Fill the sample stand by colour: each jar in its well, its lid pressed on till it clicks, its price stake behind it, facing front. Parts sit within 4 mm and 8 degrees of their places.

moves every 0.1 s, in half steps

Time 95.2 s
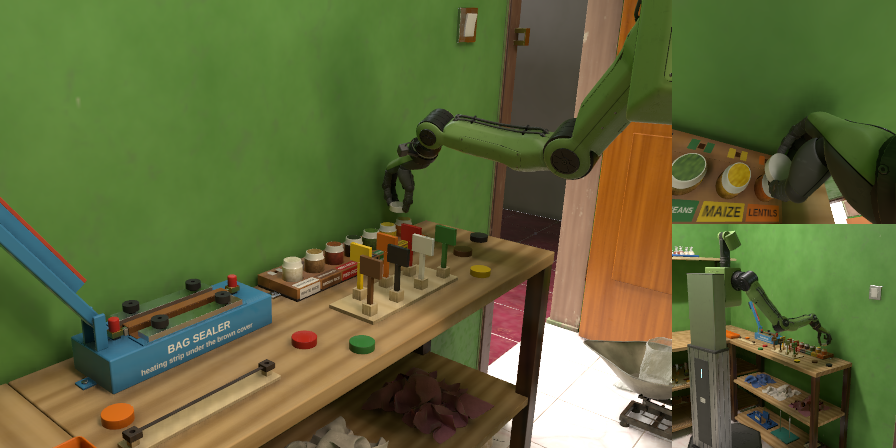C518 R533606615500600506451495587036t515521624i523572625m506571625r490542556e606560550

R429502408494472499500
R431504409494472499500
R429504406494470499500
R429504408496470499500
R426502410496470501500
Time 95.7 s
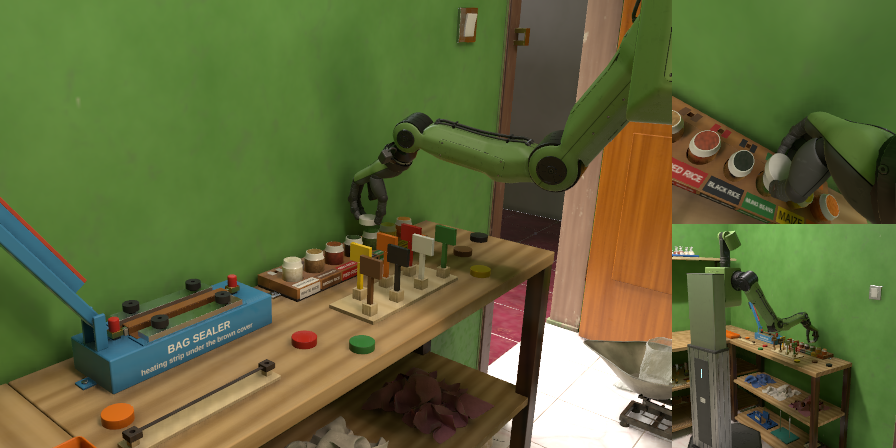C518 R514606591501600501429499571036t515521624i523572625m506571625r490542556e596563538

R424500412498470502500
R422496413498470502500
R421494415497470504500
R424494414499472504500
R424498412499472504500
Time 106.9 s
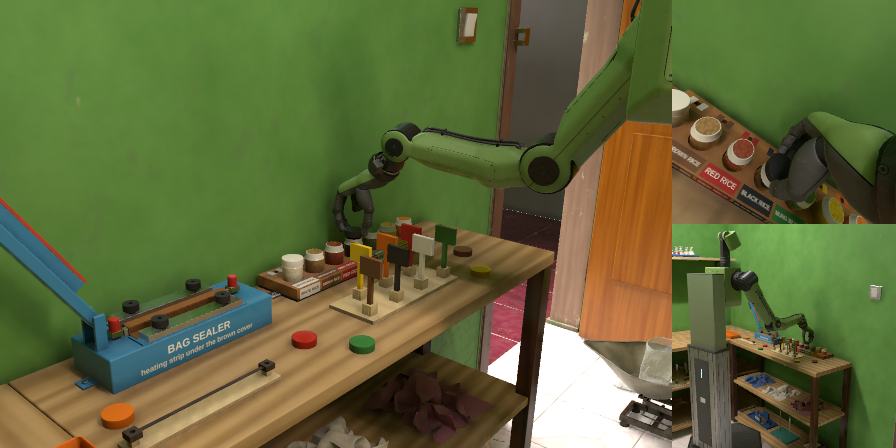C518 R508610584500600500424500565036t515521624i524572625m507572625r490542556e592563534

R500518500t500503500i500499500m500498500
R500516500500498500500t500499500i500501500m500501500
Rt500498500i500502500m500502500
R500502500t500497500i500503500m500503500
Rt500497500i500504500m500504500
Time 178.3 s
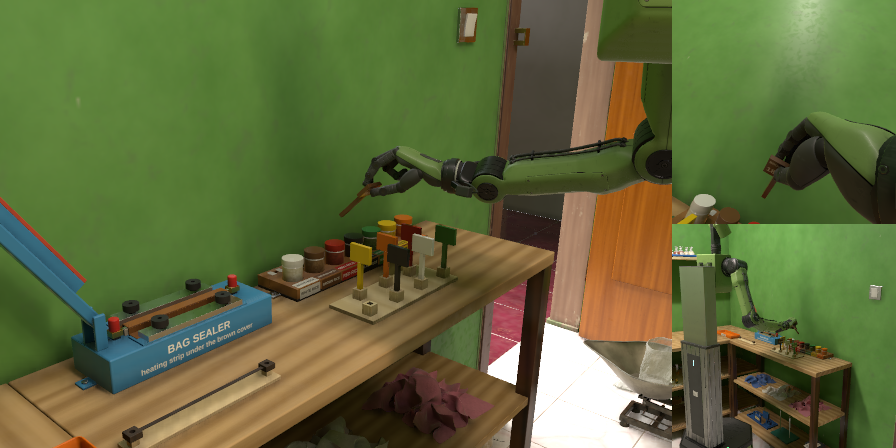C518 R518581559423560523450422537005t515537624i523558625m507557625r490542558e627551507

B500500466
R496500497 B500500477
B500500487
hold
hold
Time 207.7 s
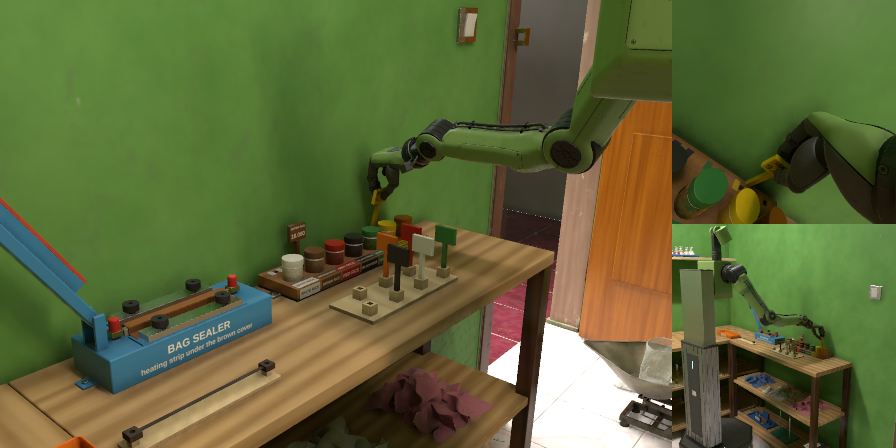C518 R523597610490592539433465565004t515536623i524555625m506556625r490543556e600552528

hold
Rt500509497i499494498m499496499
R500500500t501510497m499494498
R500504500
R500508500
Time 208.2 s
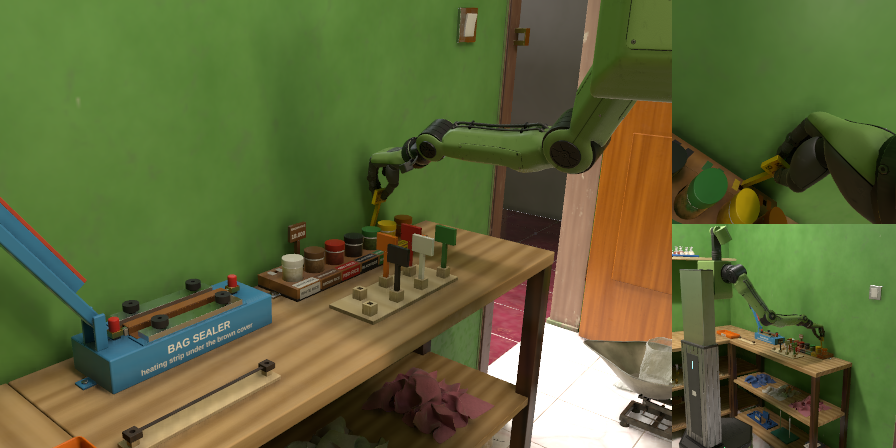C518 R523598611490591539433465565004t514536624i524554625m506556626r490543556e600552528

R500512500
R500512502500500500500
R500510502
R500510500
R500510500
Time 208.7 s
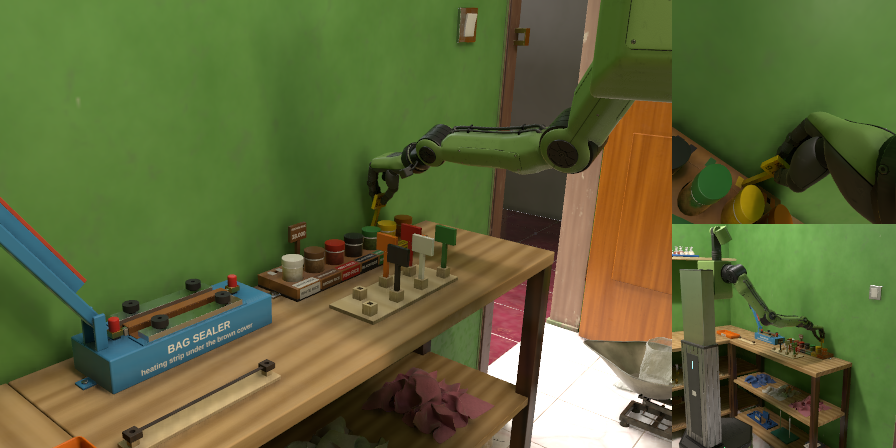C518 R523601611490592539433465565004t514536624i524554625m506555626r490543556e598552528

R498508502500498500500
R498510500
R500512500
R500502502500500500500
hold
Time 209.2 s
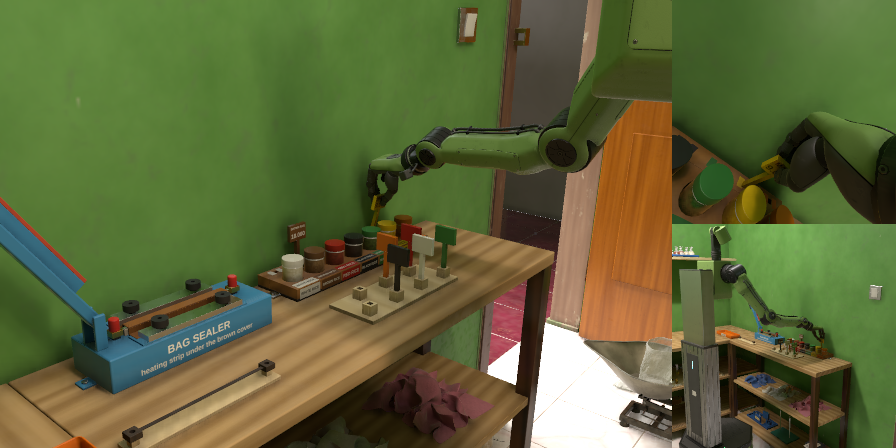C518 R523601611489591539432464564003t514536624i524554625m506555626r490543556e598552528

R500502502
hold
hold
hold
hold
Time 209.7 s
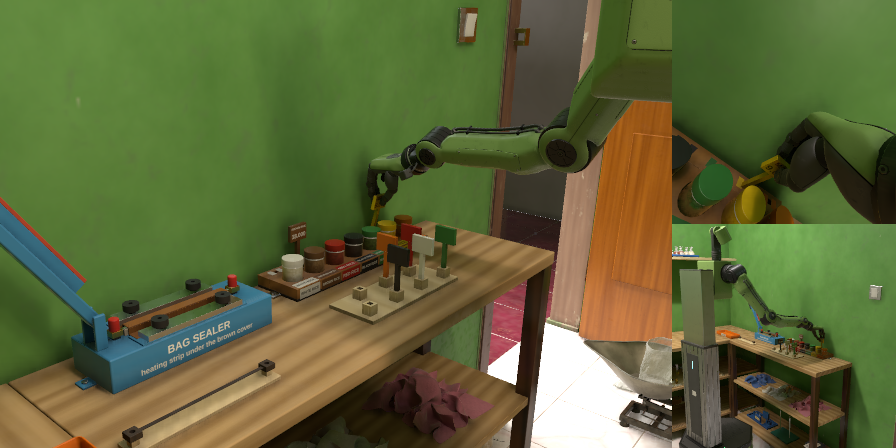C518 R523601611489591539432464564003t514536624i524554625m506555626r490543556e598552528

R500500500
R500492500
R500480498
R502470498500502500500
R503468496
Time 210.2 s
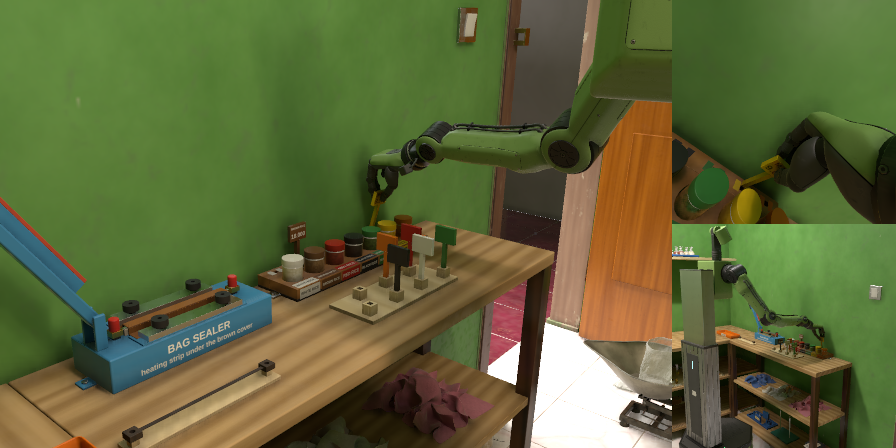C518 R523598611489591539432464565004t514536624i524554625m506555626r490543556e599552528

R500468498500502500500
R500474498
R500484498
hold
R500500500500500500500t502510497m500494497
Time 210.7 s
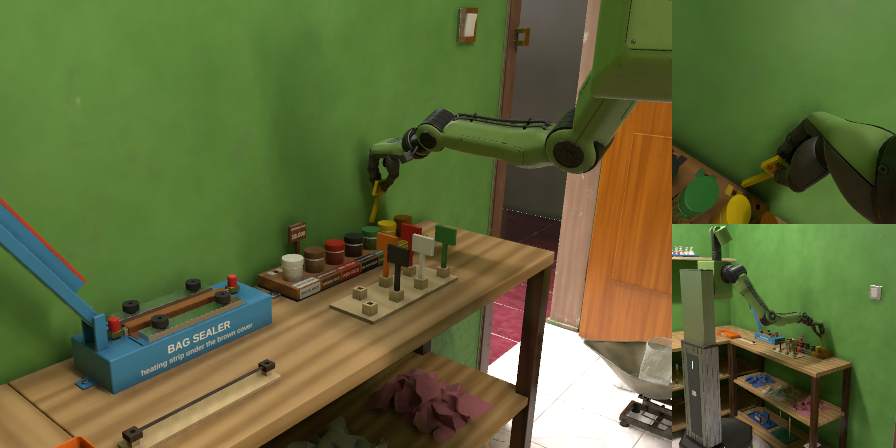C518 R523592610490591540433464566004t514536624i524554625m506555626r490543556e601552529

hold
hold
R497508504501498496500
R495516505503496494500
R495520505503494494500
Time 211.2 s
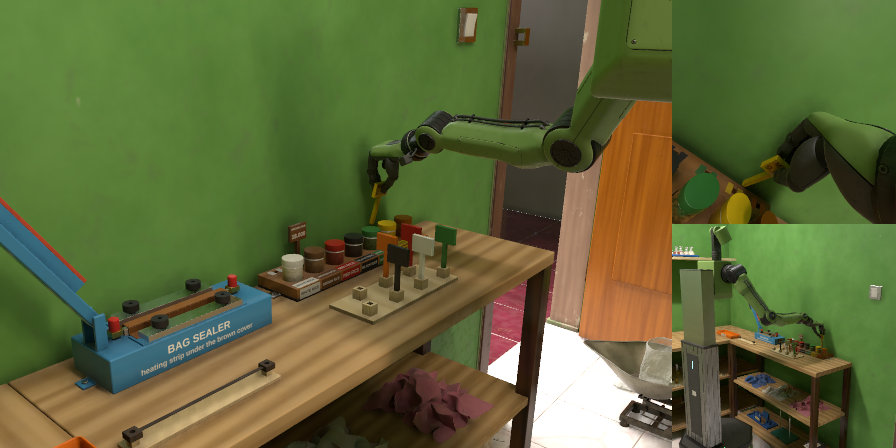C518 R523594611492591540432465564004t515536624i524554625m506555626r490543556e600551529

R497522504503496496500
R498514502
R500504500500498498500
hold
R500500500500500500500
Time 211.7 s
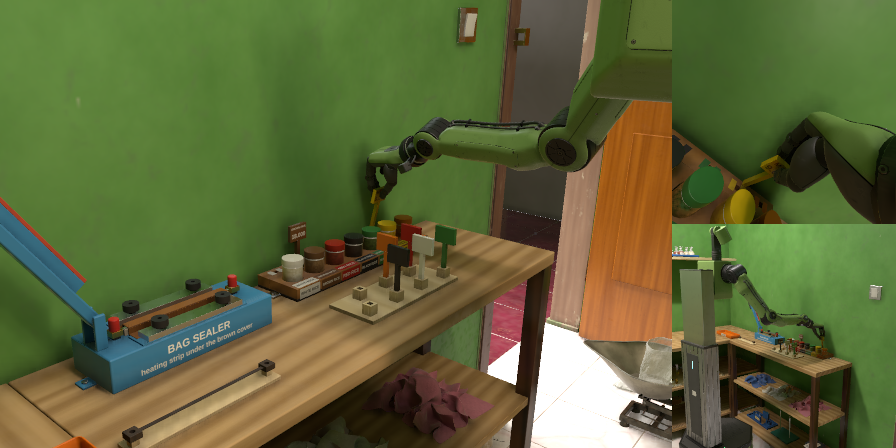C518 R523597612493591541429466562004t515536624i524554625m506555626r490543556e598551529

hold
hold
hold
R500504500
R500508500
R500510498
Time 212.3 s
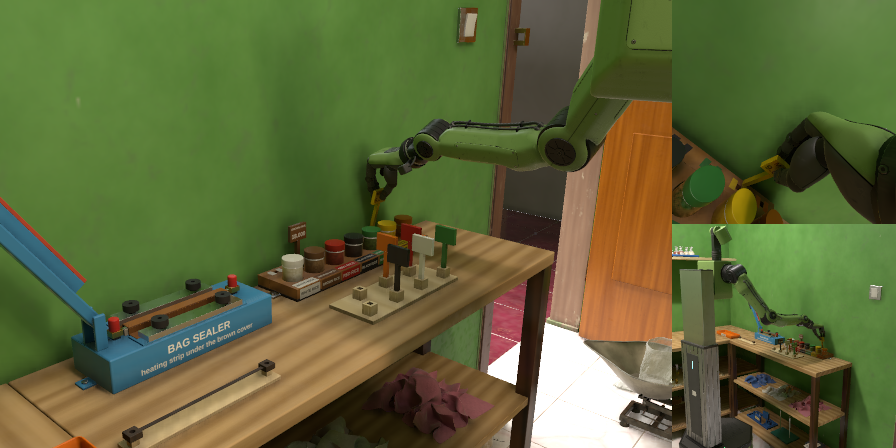C518 R523598612493591541430466562004t515536624i524554625m506555626r490543556e598551529

R500512498
R500512498498500500500
R500510500
R498508502
R498508502
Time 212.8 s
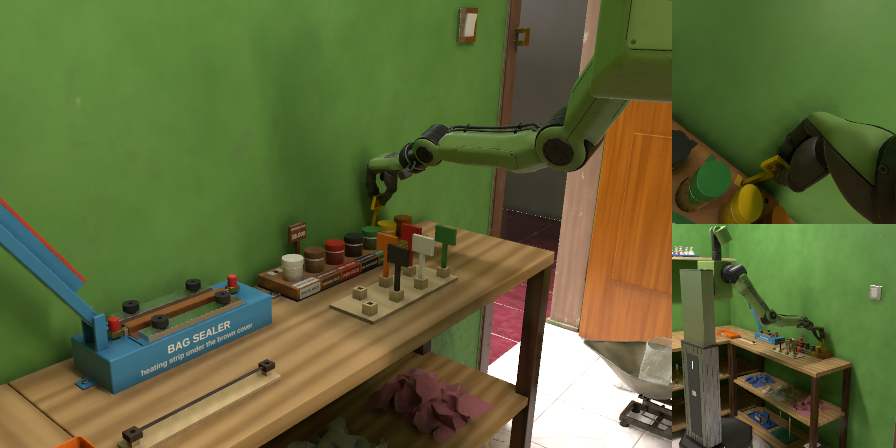C518 R523601612493591540430467563004t515536624i524554625m506555626r490543556e596551528

R498506500
R500508500
R500506500
R496504501502498500500
R495504503506496503500
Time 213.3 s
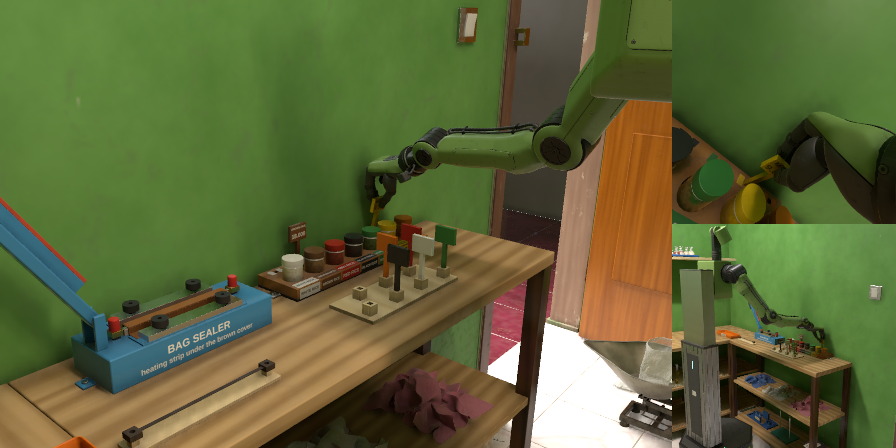C518 R522603612492591540429466562004t515536624i524554625m506555626r490543556e595551529

R497504504507494505500
R500502502507494505500
R500502500507494507500
R498504502507494507500
R498504502507494507500
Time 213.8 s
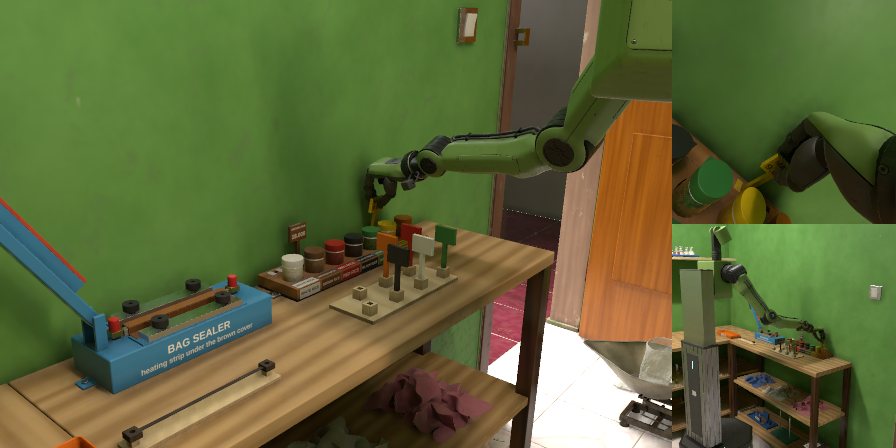C518 R522603613486588545428459557004t515536624i524554626m506555626r490543556e597551528

R495504503507494507500
R495506503507494507500
R495506503507496507500m499493496
R495504503507496507500
R498504502505496505500
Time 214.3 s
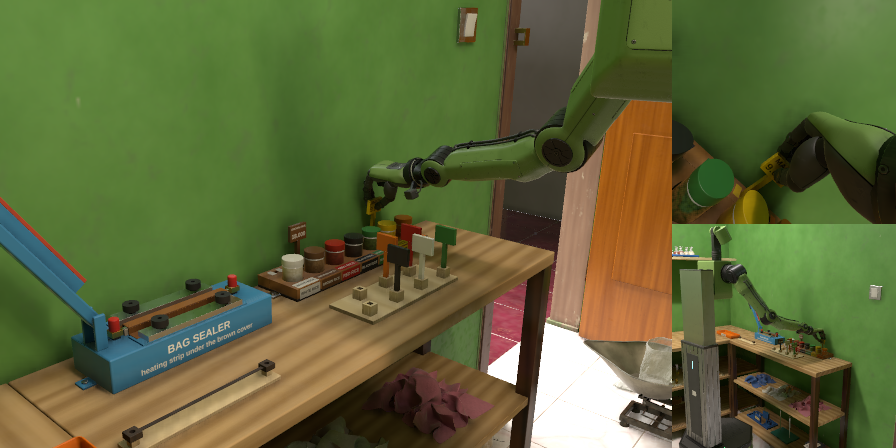C518 R520604614478583551429451550004t515537624i524555626m506556626r490543556e596551528

R498504502505496505500
R498506502505498505500
R497506504505498505500
R498508502504498503500
hold
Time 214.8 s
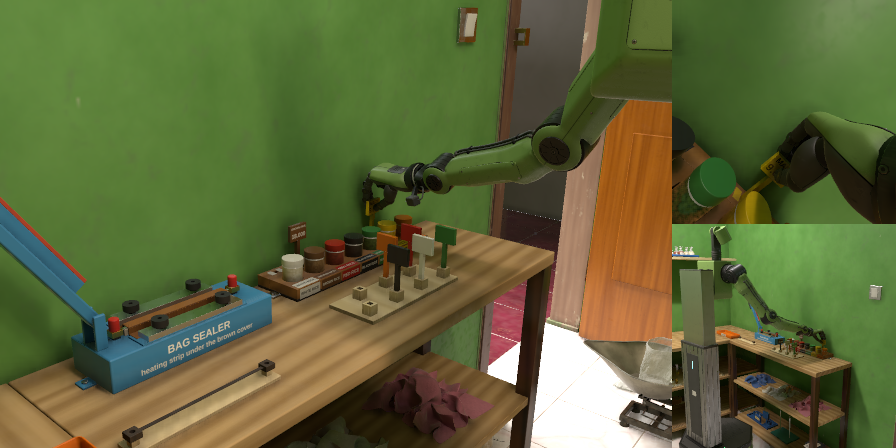C518 R520605614474581553430447547004t514537624i524556626m506557626r490543556e595551528

R500502502
hold
hold
Rt502505499i499496499m500495498
R500502500t500501500i500499500m500499500
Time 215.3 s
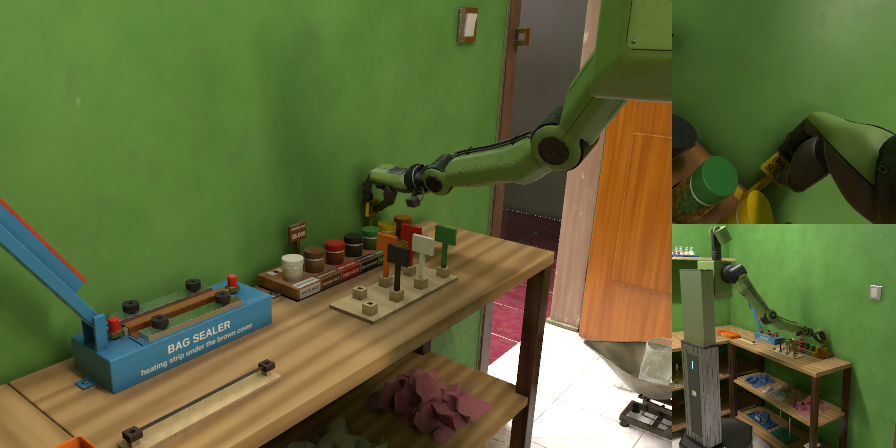C518 R520606614474581553430447547005t514537624i524556626m506557627r490543556e595551528

Rt500499500i500501500m500501500
Rt500497500i500502499m500502499
Rt500496500i500503499m500503499
hold
R500496500i500503500m500503500
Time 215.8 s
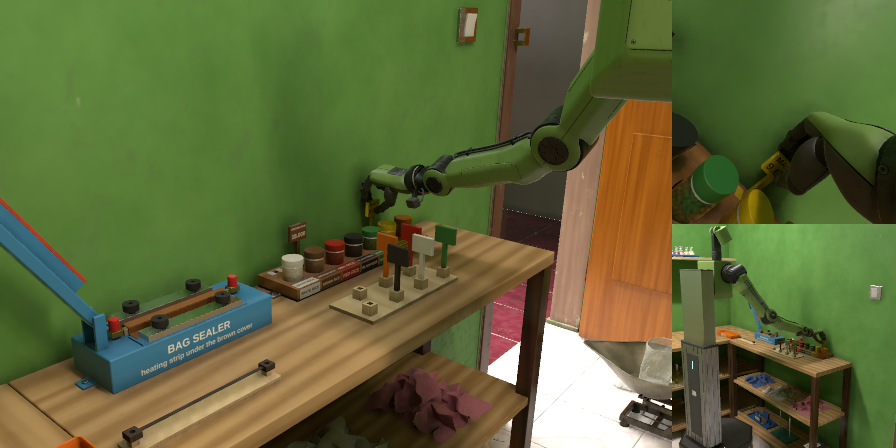C518 R520606614474581553430446547012t514533624i524559625m506560626r490543556e595551528

R502480500t501500500i499503500r500498504
R503464496t501497500i499505500m500504499r500497506
R502462478501496492500t501495501i500506500m500505499r500497507
R501468458503492482500i500504500r500499506
R501476435505490472500t500497500
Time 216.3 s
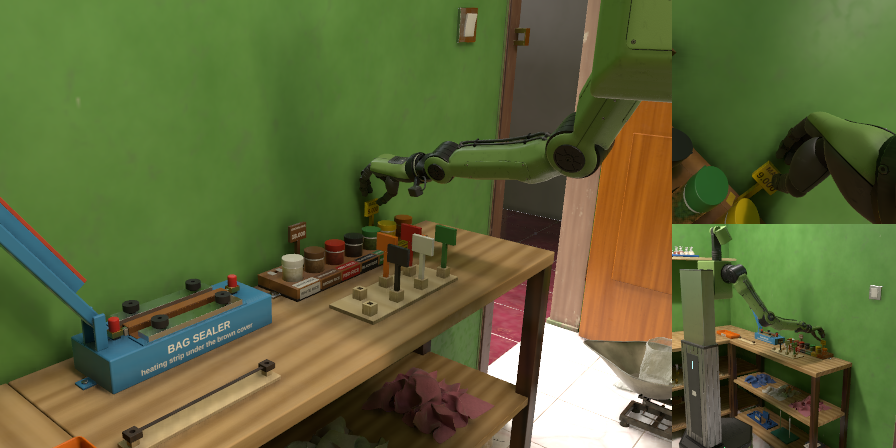C518 R520599610478581554426450544023t515528624i524567625m506567625r490540564e602554526

R498480418504488466500
R494488408500486464500t500499500r500500501
R490492405496486465500
R487498409494484464500
R485500412494482464500
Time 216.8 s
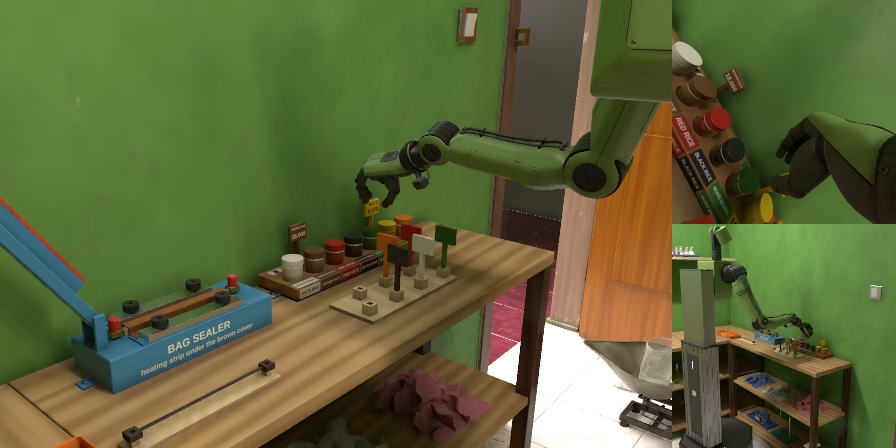C518 R520596587498585552409477534025t515527624i524567625m506567625r490540566e605560515

R486500416494480466500
R488498419493480468500
R489498425491478470500
R490500429491476470500
R491502434493474470500
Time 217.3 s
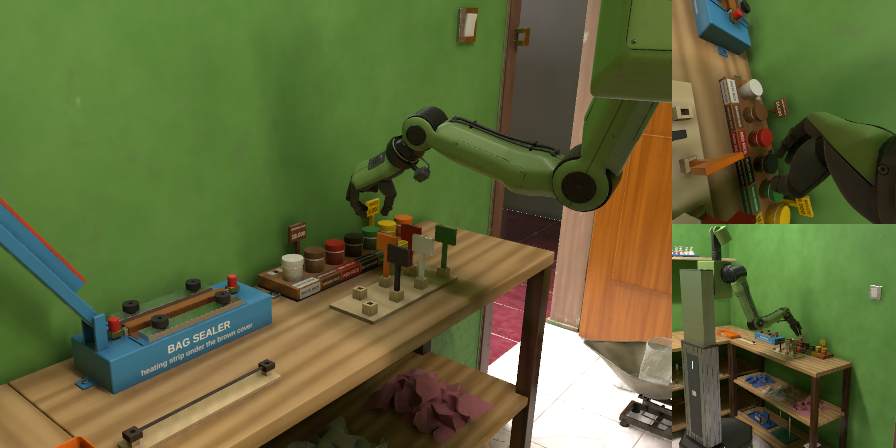C518 R517595566513587548401507515025t515527624i524567625m506567625r490540566e597562506

R493504436493474472500
R493504438490472474500
R490504439492472476500
R490504443492470478500
R491506446492468478500
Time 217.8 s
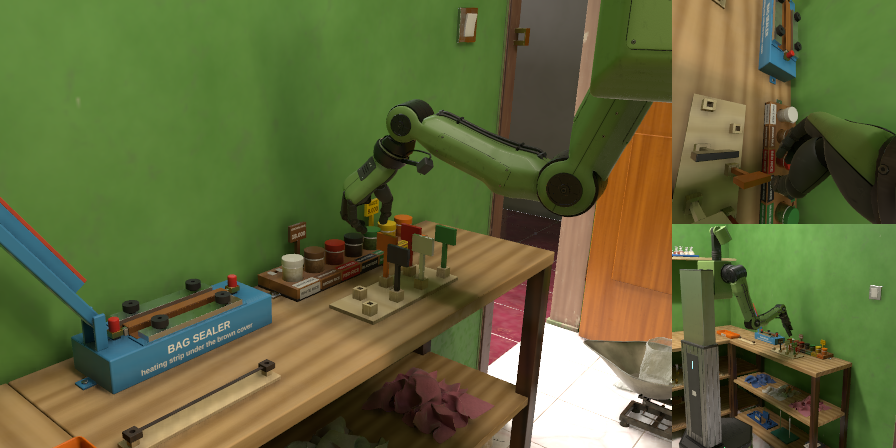C518 R516596552520586546404527491025t515527624i524567625m506567625r490540566e588563498

R493508448492468478500
R494508450491468480500
R498508453493468483500
R500510453493466483500
R503514458491466480500
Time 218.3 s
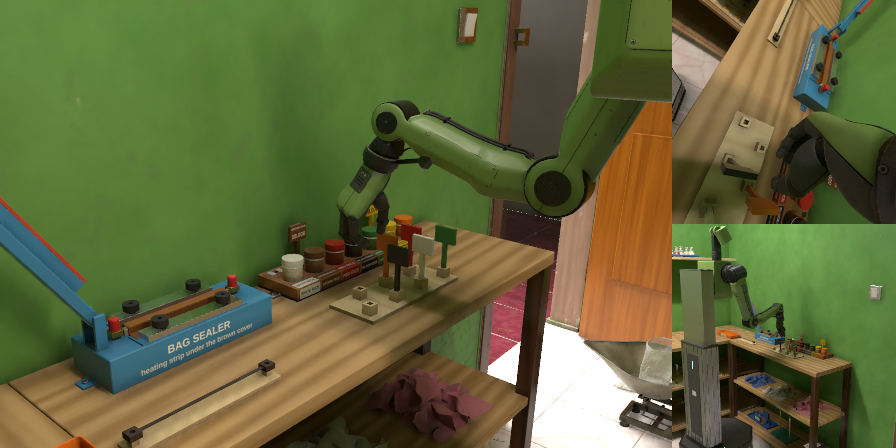C518 R515599537522585547420543459025t515527624i524567625m506567625r490540566e582562492

R507516461491468480500
R508520463491470482500
R510520465491470482500
R509516473490476486500
R506510479493484491500
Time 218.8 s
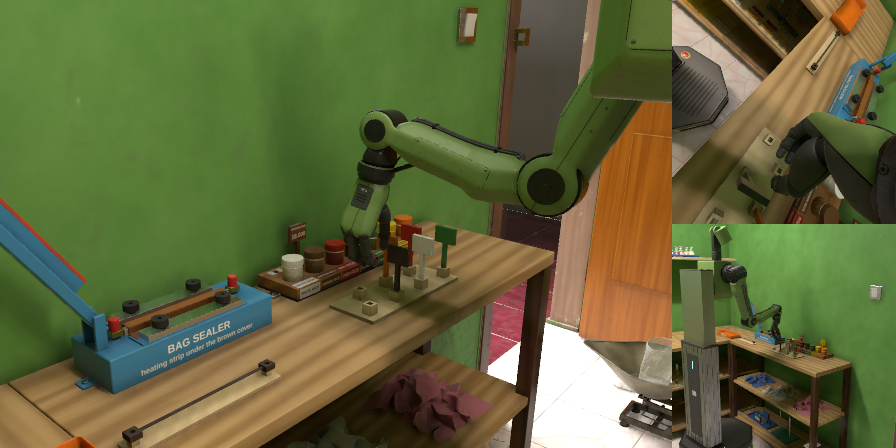C518 R517603528523586546442550436025t515527624i524567625m506567625r490540566e578561489

R504506489497492495500
hold
hold
hold
R500494500
R500480500e498482502
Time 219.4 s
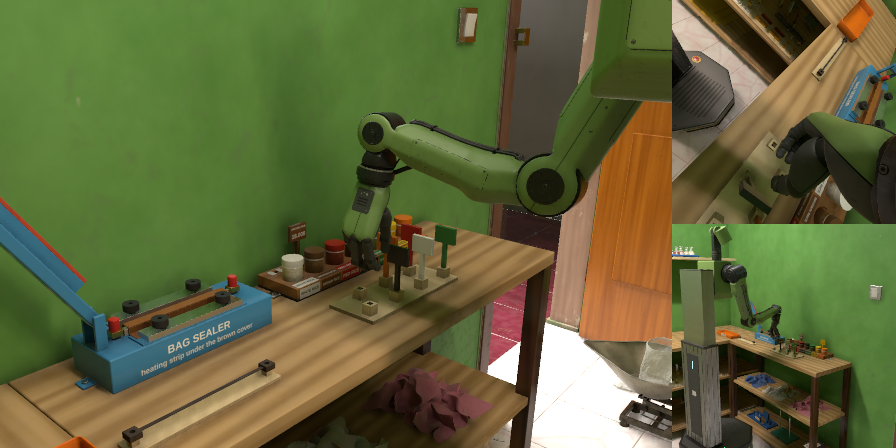C518 R518604527523586546446550433025t515527624i524567625m506567625r490540566e578561489

R500464500e498464502
R498456500e498454502
R500460498e500456500
R500470500e500466500
hold
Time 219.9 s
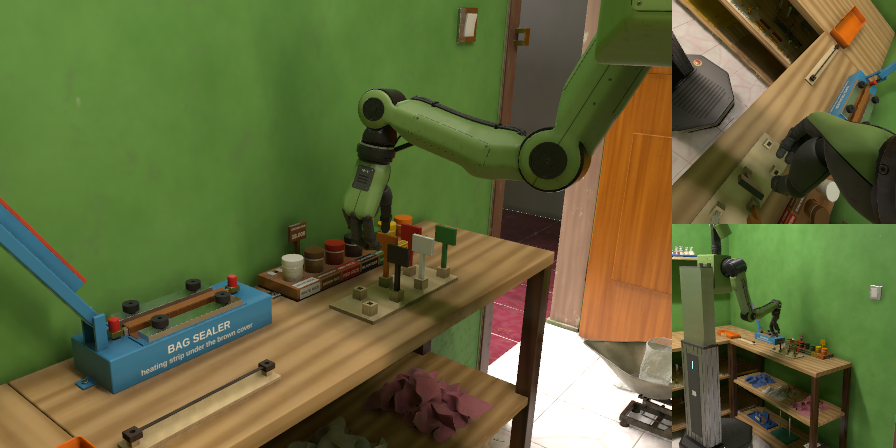C518 R517594527523586546446550433025t515527624i524567625m506567625r490540566e578551489

hold
hold
hold
hold
B500500494
B500500480
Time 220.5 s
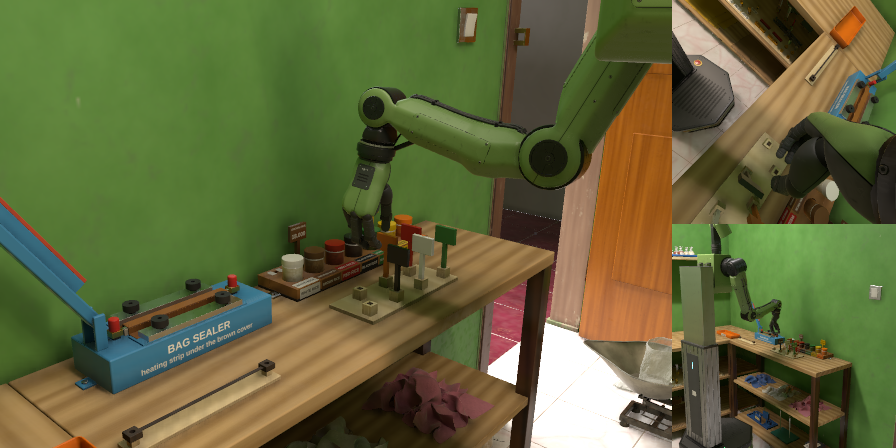C518 R518594527523586546445550433025t515527624i524567625m506567625r490540566e578551489

B500500466
R502500500 B500500463
B500500473
hold
hold
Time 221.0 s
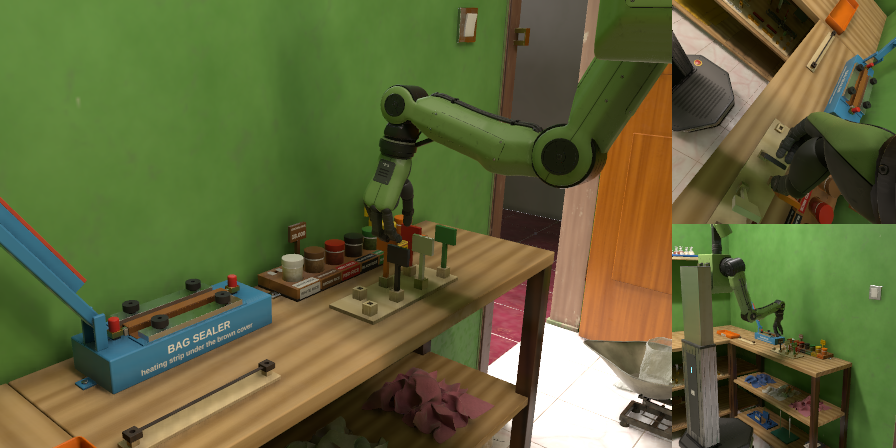C518 R528594535527586543439550439025t515527624i524567625m506567625r490540566e584551491

hold
hold
hold
hold
R500520500
